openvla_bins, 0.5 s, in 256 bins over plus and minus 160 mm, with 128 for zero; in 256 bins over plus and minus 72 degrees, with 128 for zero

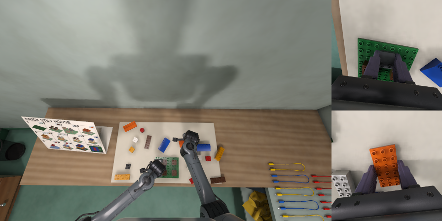R 143 230 925, 0 38 93, -17 -91 37, 47. L -44 373 857, 0 37 93, 3 -93 37, 31. Base. Head 0 68. Camera 1766, 0 -37 -93

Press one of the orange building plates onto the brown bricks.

128 126 124 128 128 128 100 128 126 123 128 128 128 124 128 128 128 128 128
